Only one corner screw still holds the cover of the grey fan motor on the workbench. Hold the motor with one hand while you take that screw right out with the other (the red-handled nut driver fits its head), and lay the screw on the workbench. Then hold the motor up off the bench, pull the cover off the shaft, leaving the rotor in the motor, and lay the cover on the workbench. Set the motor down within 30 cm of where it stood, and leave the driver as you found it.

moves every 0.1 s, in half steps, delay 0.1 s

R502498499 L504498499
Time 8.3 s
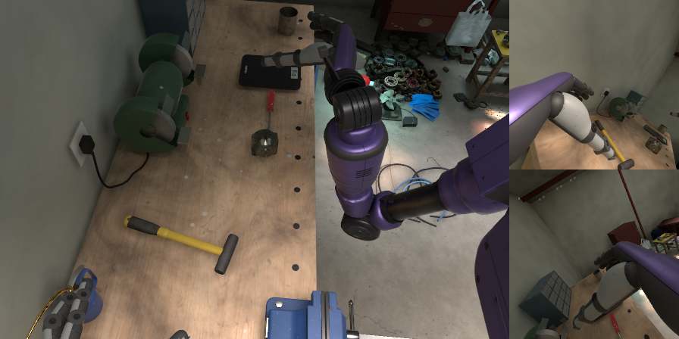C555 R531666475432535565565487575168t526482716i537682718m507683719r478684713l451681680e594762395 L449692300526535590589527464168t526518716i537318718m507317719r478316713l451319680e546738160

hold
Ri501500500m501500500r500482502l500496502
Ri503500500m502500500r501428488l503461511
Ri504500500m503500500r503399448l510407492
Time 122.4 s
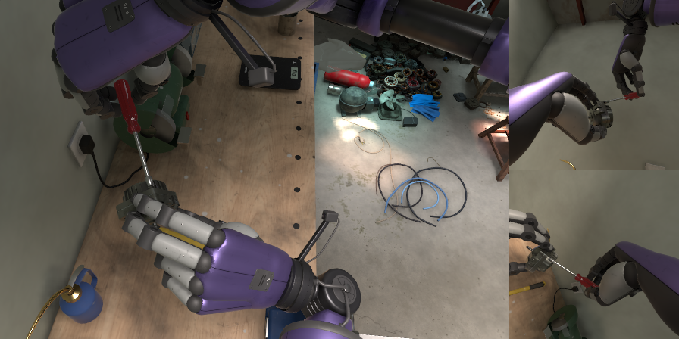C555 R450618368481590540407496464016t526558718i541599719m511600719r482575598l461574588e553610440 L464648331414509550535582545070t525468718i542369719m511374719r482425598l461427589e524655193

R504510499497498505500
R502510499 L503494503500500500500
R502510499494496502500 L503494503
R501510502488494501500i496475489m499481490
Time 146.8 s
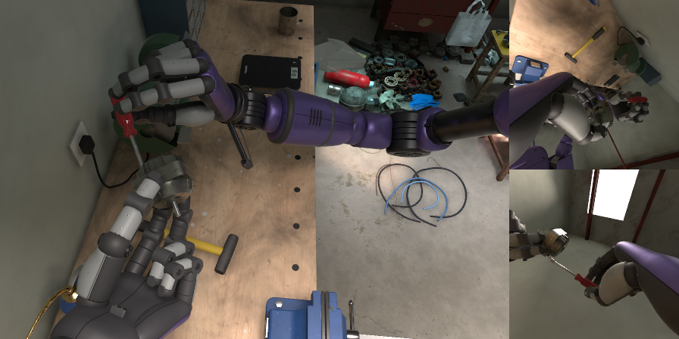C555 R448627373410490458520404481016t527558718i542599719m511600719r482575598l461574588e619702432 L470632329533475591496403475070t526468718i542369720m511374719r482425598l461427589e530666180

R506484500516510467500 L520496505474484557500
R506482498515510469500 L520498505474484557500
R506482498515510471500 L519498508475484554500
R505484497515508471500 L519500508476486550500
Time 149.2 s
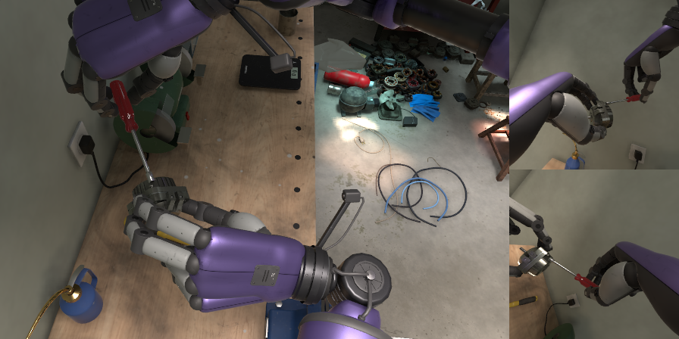C555 R448619370471590531411486456016t527558718i542599719m511600719r482575598l461574588e562611451 L467648332419522555552569549070t524468717i542370720m510374719r482425598l461427589e522650193

R507488494514518482500 L493506498485488539500t507450487e528560505
R508494498510512489500 L498502499492494525500
L502500499
R504498499
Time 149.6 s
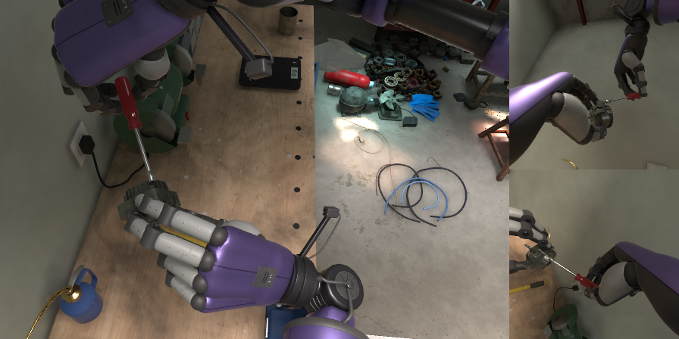C555 R449618370483590540407498464016t527558718i542599719m511600719r482575598l461574588e555605443 L465648331413509548534582546070t525468718i542370720m510374719r482425598l461427589e526658194

L504494501501502498500
hold
hold
R505496495501502502500 L504496499499498498500
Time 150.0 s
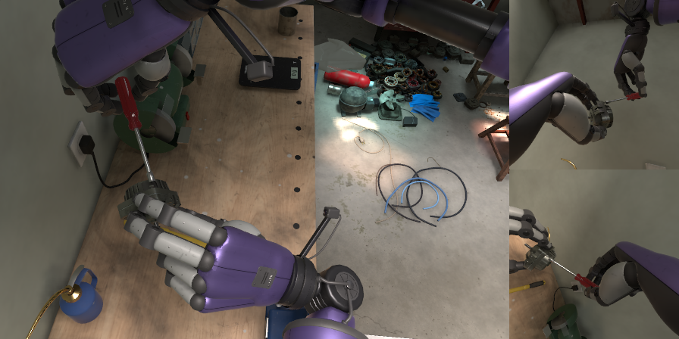C555 R449618370482590540407498463016t527558718i542599719m511600719r482575598l461574588e555605444 L465648331413510549535582546070t525468718i542370720m510374719r482425598l461427589e526657194

R506494490501504502500 L504496501497496497500
R509494487501502502500
R510496489499498504500
R507504494
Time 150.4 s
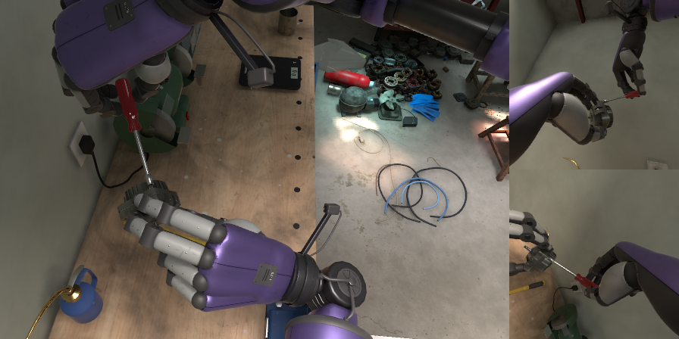C555 R450618369481590540406496465016t527558718i542599719m511600719r482575598l461574588e554605443 L465648331413512547536582545070t525468718i542370720m510374719r482425598l461427589e526657195

R502508499499498502500
R500510500499498502500
R500510500497498503500
R501510504490496503500
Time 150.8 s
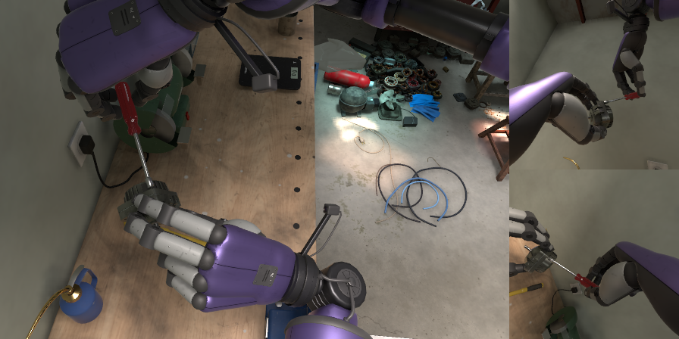C555 R449620369478590539407493463016t526558718i542599719m511600720r482575598l461574588e556608445 L465649331413512547536582545070t525468718i542370720m510374719r482425598l461427589e526658195

R500510508484492502500
R499514511479490499500
R497516511477492500500
R500512506480494503500
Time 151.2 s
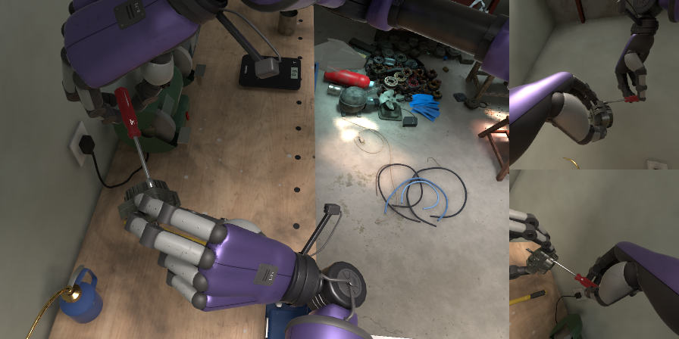C555 R448623369476593527409489459016t527558718i542599719m511600719r482575598l461574588e560612449 L465648331413512548536582545070t525468718i542370720m510374719r482425598l461427589e526657195

R505506503487494507500 L504496499502500499500
R509500502491496513500 L508492500506502490500t508450487
R509498502492496517500 L511490501511506479500
R511500503490494523500 L513486501517512462500e505512480
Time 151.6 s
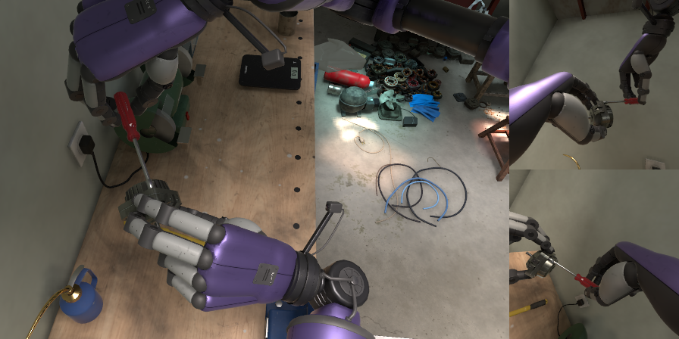C555 R448625369469594517412479457016t527558718i542599719m511600719r482575598l461574588e567618455 L465648332414516549541578547070t526468718i542370720m510374719r482425598l461427589e526658194

R512500505487492528500 L515486500523514453500e505512474
R514502507485490531500 L518482499524516448500e505512474
R514502507485490531500 L516480500524516448500e508514475
R512504507483490531500 L514480498524516448500e506512476
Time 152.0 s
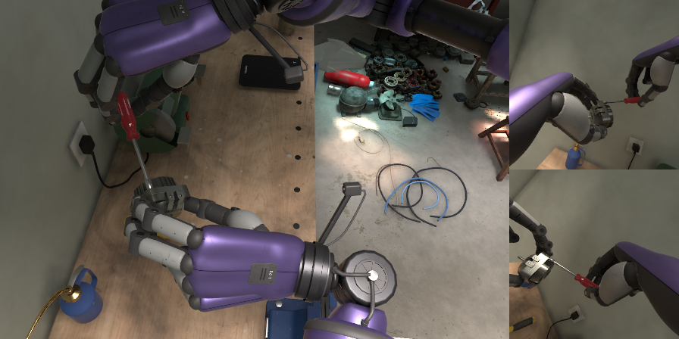C555 R448625370447584506423454455016t527558718i542599719m511600719r482575598l461574588e585629466 L469647333434539564574545550070t526468718i542369720m510374719r482425598l461427589e528661189

R510506506483490531500 L512480497524514450500e506512478
R510506508485490529500t507546482i494476490 L509480496524514450500e506512478
R510504508485490529500e557544514 L507476496524514450500e506510478
R510506506485492529500e550538510 L505478495523514453500e505508480
